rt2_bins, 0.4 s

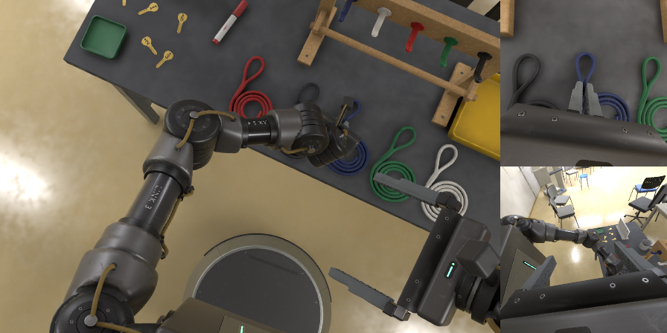R 320 -9 1506, 14 85 -51, 99 -10 9, 110. L 592 -5 890, 50 -16 -85, -31 -95 0, 6. Camera 276 108 2081, 12 5 -99, 34 -94 -1

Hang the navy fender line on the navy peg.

0 128 128 128 128 128 128 0 113 135 190 128 128 128 255
